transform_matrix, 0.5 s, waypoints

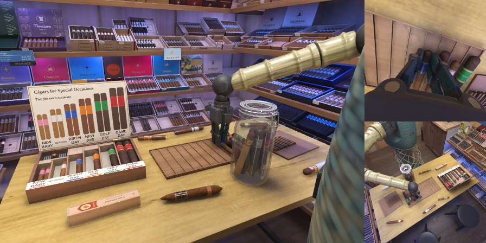R 695 -453 782, 0 0 -100, -29 -96 0, 20. Base. Camera 156 228 1189, 70 -62 -36, -66 -76 1
matrix: 0.957 -0.291 -0.003 0.695 -0.291 -0.957 -0.002 -0.453 -0.002 0.003 -1.000 0.782; gripper: 0.020
base: 0.000 0.000 0.000

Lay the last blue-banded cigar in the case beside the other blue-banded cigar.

matrix: 0.956 -0.292 0.003 0.704 -0.292 -0.956 -0.007 -0.429 0.005 0.005 -1.000 0.842; gripper: 0.016
